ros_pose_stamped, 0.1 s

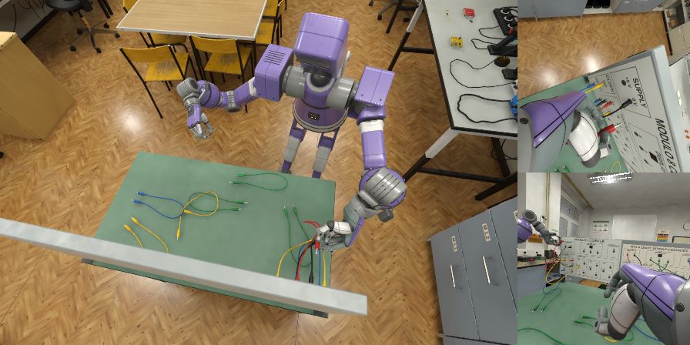R 374 -343 232, 22 62 -75, 88 20 42, 10, tips 18 30 106, 18 65 108, 6 44 74, -10 40 66. L 652 165 361, 57 -78 -24, -25 -45 86, 1, tips 18 -35 107, 19 -55 109, 6 -45 63, -10 -44 56. Base. Camera 844 116 1018, -43 -23 -87, -40 91 -4
right_pose: {position: {x: 0.3744, y: -0.3429, z: 0.2318}, orientation: {x: -0.531, y: -0.770, z: -0.340, w: 0.094}}
right_gripper: {position: 0.0095}
right_thumb: {thumb_x: 0.0176, thumb_y: 0.0296, thumb_z: 0.1064}
right_index: {index_x: 0.0178, index_y: 0.0646, index_z: 0.1080}
right_middle: {middle_x: 0.0064, middle_y: 0.0435, middle_z: 0.0740}
right_ring: {ring_x: -0.0102, ring_y: 0.0400, ring_z: 0.0661}
left_pose: {position: {x: 0.6522, y: 0.1649, z: 0.3613}, orientation: {x: 0.785, y: 0.057, z: 0.326, w: 0.523}}
left_gripper: {position: 0.0005}
left_thumb: {thumb_x: 0.0184, thumb_y: -0.0346, thumb_z: 0.1072}
left_index: {index_x: 0.0186, index_y: -0.0552, index_z: 0.1092}
left_middle: {middle_x: 0.0061, middle_y: -0.0450, middle_z: 0.0629}
left_ring: {ring_x: -0.0100, ring_y: -0.0437, ring_z: 0.0555}
base: {forward: 0.0000, left: 0.0000, turn_left: 0.000}

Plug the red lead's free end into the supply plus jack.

right_pose: {position: {x: 0.3746, y: -0.3429, z: 0.2321}, orientation: {x: -0.531, y: -0.770, z: -0.340, w: 0.094}}
right_gripper: {position: 0.0094}
right_thumb: {thumb_x: 0.0177, thumb_y: 0.0292, thumb_z: 0.1068}
right_index: {index_x: 0.0178, index_y: 0.0644, index_z: 0.1080}
right_middle: {middle_x: 0.0063, middle_y: 0.0436, middle_z: 0.0740}
right_ring: {ring_x: -0.0102, ring_y: 0.0400, ring_z: 0.0657}
left_pose: {position: {x: 0.6634, y: 0.1978, z: 0.3453}, orientation: {x: 0.754, y: 0.149, z: 0.277, w: 0.577}}
left_gripper: {position: 0.0002}
left_thumb: {thumb_x: 0.0224, thumb_y: -0.0595, thumb_z: 0.0902}
left_index: {index_x: 0.0246, index_y: -0.0322, index_z: 0.0902}
left_middle: {middle_x: 0.0061, middle_y: -0.0450, middle_z: 0.0630}
left_ring: {ring_x: -0.0100, ring_y: -0.0432, ring_z: 0.0549}
base: {forward: 0.0001, left: 0.0000, turn_left: 0.000}
